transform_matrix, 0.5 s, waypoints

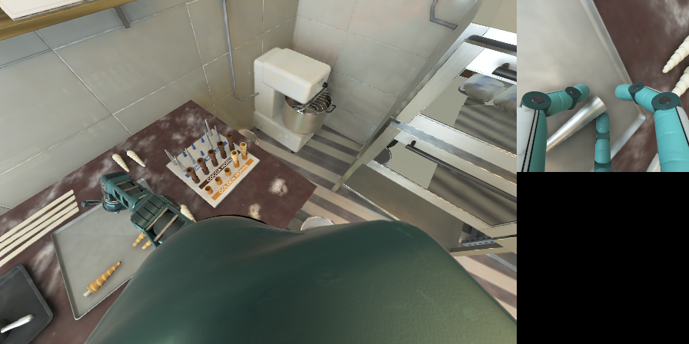R 625 350 808, 54 15 -83, 63 -73 28, 38, tips 0 -27 152, 23 13 152, -24 14 153. Base. Camera 89 -32 1534, 44 -24 -86, -48 -88 0
matrix: 0.559 0.627 0.543 0.625 0.670 -0.727 0.150 0.350 0.489 0.279 -0.826 0.808; gripper: 0.038; thumb: 0.000 -0.027 0.152; index: 0.023 0.013 0.152; middle: -0.024 0.014 0.153
base: 0.000 0.000 0.000

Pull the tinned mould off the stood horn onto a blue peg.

matrix: 0.474 0.573 0.669 0.598 0.646 -0.743 0.178 0.342 0.598 0.347 -0.722 0.813; gripper: 0.026; thumb: 0.000 -0.021 0.151; index: 0.017 0.010 0.150; middle: -0.017 0.009 0.150
